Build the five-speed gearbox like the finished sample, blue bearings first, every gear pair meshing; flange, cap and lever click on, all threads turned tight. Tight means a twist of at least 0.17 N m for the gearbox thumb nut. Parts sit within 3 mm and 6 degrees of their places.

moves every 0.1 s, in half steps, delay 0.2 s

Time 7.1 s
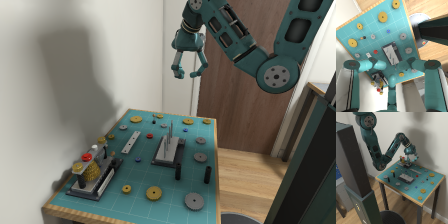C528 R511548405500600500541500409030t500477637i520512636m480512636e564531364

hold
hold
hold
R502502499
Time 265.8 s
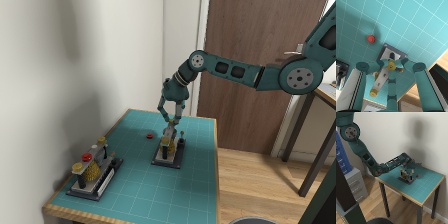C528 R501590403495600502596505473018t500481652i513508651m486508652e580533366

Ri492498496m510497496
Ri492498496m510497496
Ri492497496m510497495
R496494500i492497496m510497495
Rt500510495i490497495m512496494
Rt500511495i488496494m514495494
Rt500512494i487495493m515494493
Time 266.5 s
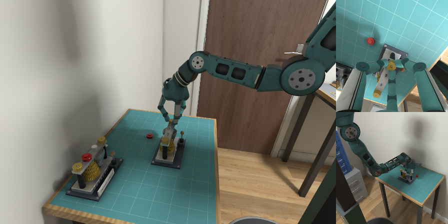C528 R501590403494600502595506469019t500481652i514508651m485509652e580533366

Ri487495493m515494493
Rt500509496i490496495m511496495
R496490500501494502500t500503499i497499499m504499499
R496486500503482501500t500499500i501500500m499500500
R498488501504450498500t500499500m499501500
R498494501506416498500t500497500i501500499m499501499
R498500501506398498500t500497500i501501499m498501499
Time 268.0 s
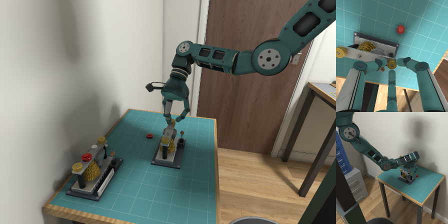C528 R501588403493600504534499594027t500478652i518511652m481511652e565523380

R500500500507392497500
R499498498507394497500
R499498498507394497500
R499498498507394497500
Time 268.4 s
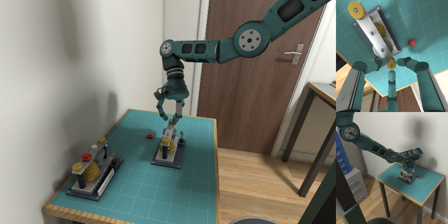C528 R501588403494600503456494590028t500477652i519511652m481511652e552513384

R499500498507392495500
R499500498507392495500
R500500500507392497500
R502500499507392497500
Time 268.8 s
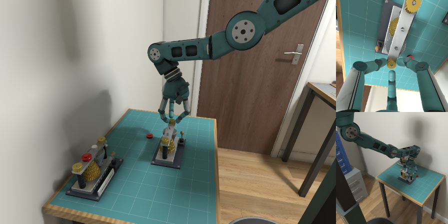C528 R501588403494600503405493532028t500477652i519511652m481511652e545509381

R501500497507392497500
R501500497507394497500
R502500499507394497500
R500500500507392497500
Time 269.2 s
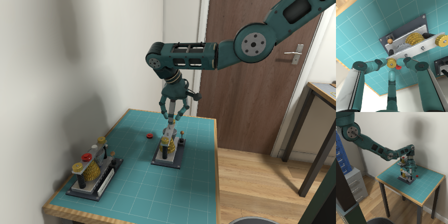C528 R501588403493600502411495454028t500477652i519511652m481511652e550516372

R502500499507392497500
R502500499507394497500
R502502499507394497500
R503502501507392497500
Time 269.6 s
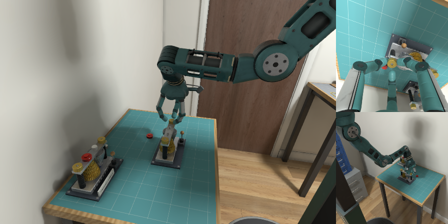C528 R501588403494600502470500405028t500477652i519511652m481511652e562526366

R503500501506392500500
R501500502506396500500
R501500502506402500500
R499498503506430500500
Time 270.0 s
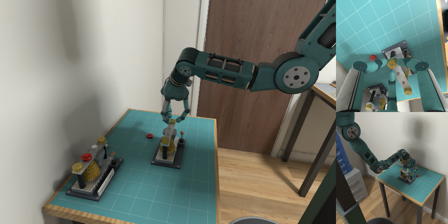C528 R501588403495600502539504408028t500477652i519511652m481511652e575531364

hold
R500500500500494500500
hold
hold
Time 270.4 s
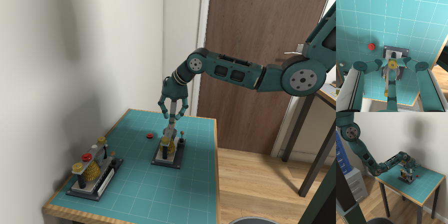C528 R501588403493600503583507445028t500477652i519511652m481511652e579533364

hold
hold
R500502500
R502504499
R502504499
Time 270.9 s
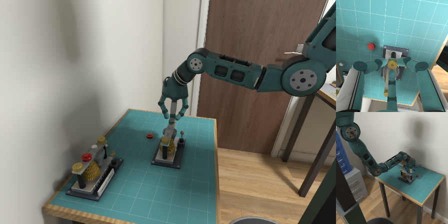C528 R501588403493600503584507446028t500477652i519511652m481511652e579533364

hold
hold
hold
R500504500500506500500t500504500i496498500m504498500
R500506500500516500500
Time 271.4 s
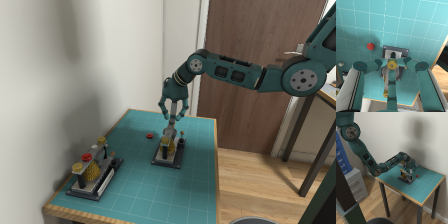C528 R501588403493600503584507445028t500477652i519511652m481511652e580533364

R500504500496548502500t500504500i496498500m504498500
R500502500494580500500t500499500i496498500m504498500
R499500498494598502500t500503499i496497498m504497498
R497498499494604502500t500508496i491495494m510494494
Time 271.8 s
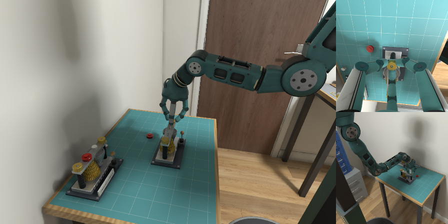C528 R501589403494600502573506432022t500480652i516509652m484510652e579533364

R496498502494608502500t500512495i487493492m514492492
R497498503494608502500
R499498503495608504500i489494494
R499498503493608503500
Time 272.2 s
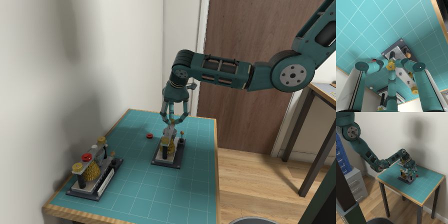C528 R501590403494600502507503400018t500481652i513508651m485509652e569529364

R499498503493608503500
R500498504493608503500
R502498504493608503500
R502498504493608503500
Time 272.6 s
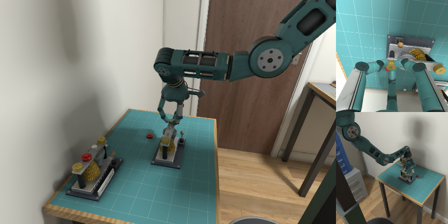C528 R501590402493600503434498425018t500482652i513508651m485509652e556521368

R502498504491608504500
R503498503491610504500
R503498503491610504500
R503498501491610504500
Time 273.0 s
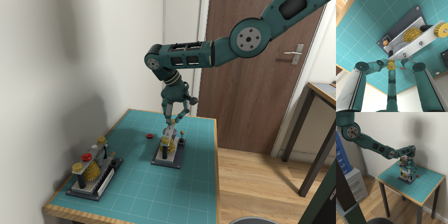C528 R501590403494600504400494494018t500482652i513508651m485509652e546511376

R503498501491608504500
R504498500492610506500
R504498500492610506500
R504498498492610506500
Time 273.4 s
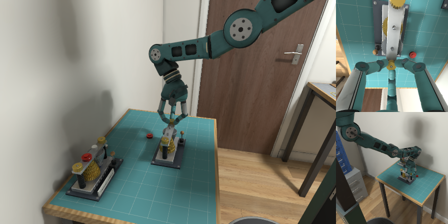C528 R501590403495600504426494567018t500482652i514508651m485508652e546508384

R504498498492608506500
R504498498492608508500
R503498497494610507500
R501498497494610507500
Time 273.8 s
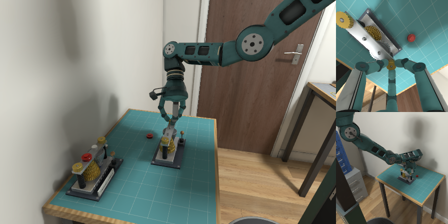C528 R501590403496600503496496600018t500482652i514508652m486508652e557518384

R501498497492610508500
R501498497492608508500
R501496497494608507500
R499496498496608506500
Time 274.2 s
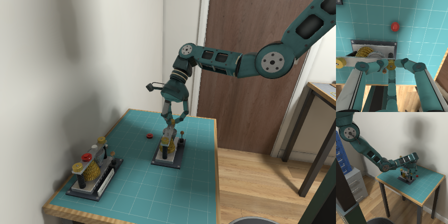C528 R501590403496600503569501572018t500481652i514508652m486508651e570527377

R499496498496606506500t500512495m511493494
R499496498496602506500
R497496499497576508500
R496496500500536506500
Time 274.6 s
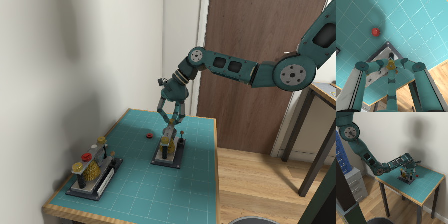C528 R502590403496600502600504503018t500481652i513508651m486508651e578532368

hold
hold
R496496500500498500500i490494495m511493494
R497492499500494500500t500505497i495497497m505497497
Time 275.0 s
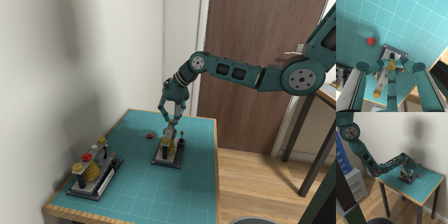C528 R502590403494600503595506469018t500481652i513508651m486508652e580533365

R497490499501482502500t500499500i499500500m500500501
R498490501503452501500i501500500m499501500
R498492501506420498500t500498500i501500500m499501500
R498496501506402498500t500498500i501500499m498501499
